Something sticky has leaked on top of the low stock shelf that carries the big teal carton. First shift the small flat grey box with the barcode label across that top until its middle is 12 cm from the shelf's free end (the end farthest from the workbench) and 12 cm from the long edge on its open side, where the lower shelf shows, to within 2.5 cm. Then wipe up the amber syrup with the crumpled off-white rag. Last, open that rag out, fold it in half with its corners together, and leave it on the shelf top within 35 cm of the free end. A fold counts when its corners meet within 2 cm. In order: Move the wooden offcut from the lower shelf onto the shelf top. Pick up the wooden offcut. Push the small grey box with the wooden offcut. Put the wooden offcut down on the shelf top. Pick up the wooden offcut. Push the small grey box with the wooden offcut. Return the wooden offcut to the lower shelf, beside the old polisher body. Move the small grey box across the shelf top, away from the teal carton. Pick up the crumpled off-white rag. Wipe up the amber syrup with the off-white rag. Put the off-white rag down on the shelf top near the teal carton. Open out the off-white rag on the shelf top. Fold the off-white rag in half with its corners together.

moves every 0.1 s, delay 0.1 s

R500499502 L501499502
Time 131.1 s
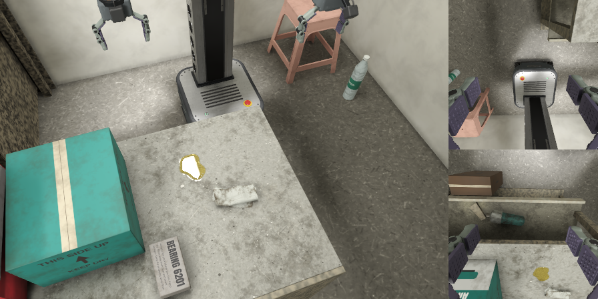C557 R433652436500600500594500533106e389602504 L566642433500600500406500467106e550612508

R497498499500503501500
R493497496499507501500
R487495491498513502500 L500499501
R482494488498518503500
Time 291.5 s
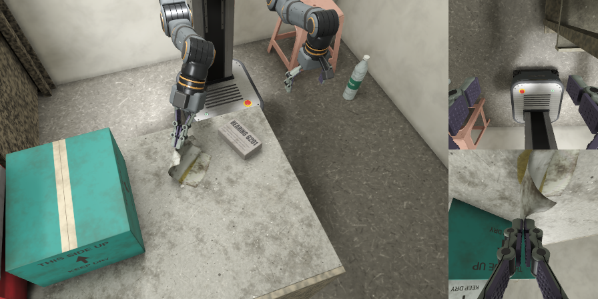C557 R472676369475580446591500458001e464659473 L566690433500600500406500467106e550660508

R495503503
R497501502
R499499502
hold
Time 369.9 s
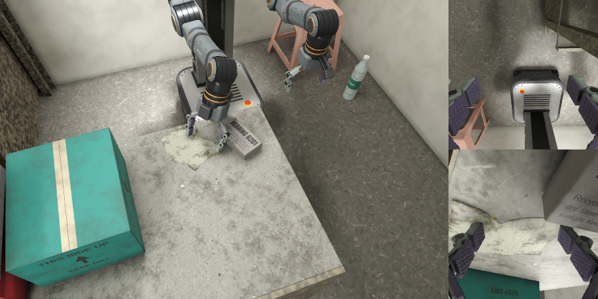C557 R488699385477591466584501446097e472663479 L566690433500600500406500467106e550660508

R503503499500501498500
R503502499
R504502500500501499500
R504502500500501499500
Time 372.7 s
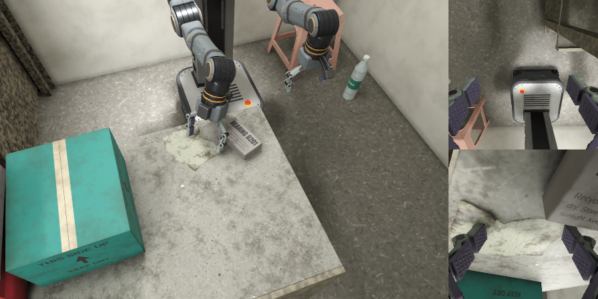C557 R487700385478591466583499445100e471663479 L566690433500600500406500467106e550660508

R496503504
R496503504
R496503503
R495504503501499501500
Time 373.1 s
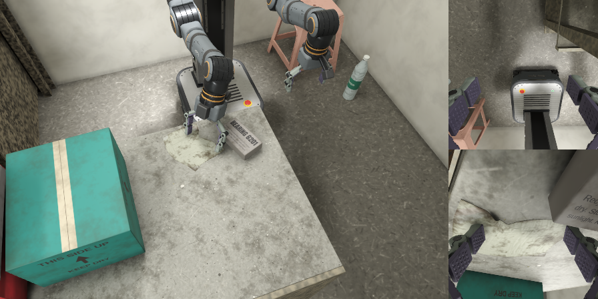C557 R486700386478591466583499445101e470664480 L566690433500600500406500467106e550660508

R495504503
R495504504
R495504504
R495504504
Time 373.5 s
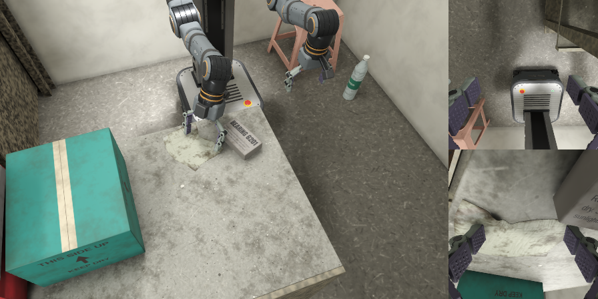C557 R485700386479591465584499446102e470665481 L566690433500600500406500467106e550660508

R495504503501499501500
R495504503
R495504503
R495504503
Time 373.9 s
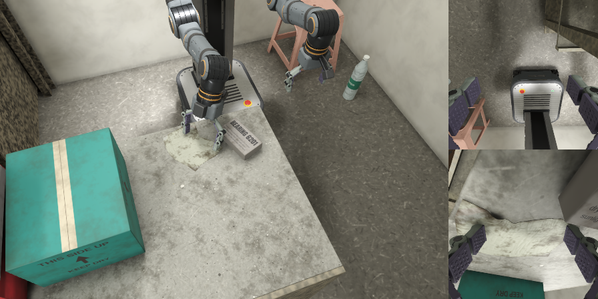C557 R484700387479591465584498446102e469666481 L566690433500600500406500467106e550660508

R495505503
R495504504
R494504504501499501500
R494504504
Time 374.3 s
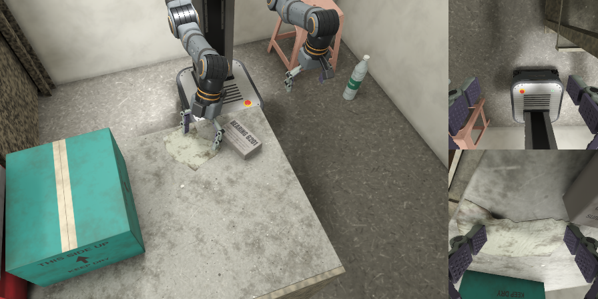C557 R483700387480591465584498446102e468667482 L566690433500600500406500467106e550660508

R494505504
hold
R495504503
R495504503
